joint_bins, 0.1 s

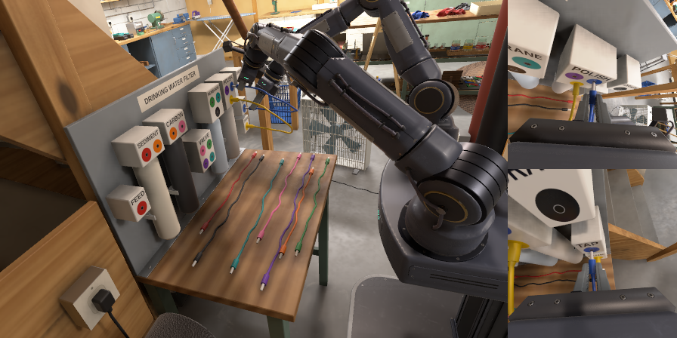R joints 18 31 8 85 -9 29 -9, 633 -321 209, 57 14 -81, 0 -98 -18, 12. L joints -30 64 32 46 -59 50 70, 635 -238 317, 57 -41 -71, -1 -87 49, 12. Torso joints 465. Base. Camera 214 716 613, 35 -78 -52, -94 -33 -12

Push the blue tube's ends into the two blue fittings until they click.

127 130 128 125 128 129 128 0 128 130 128 124 129 129 125 0 128 128 128 128
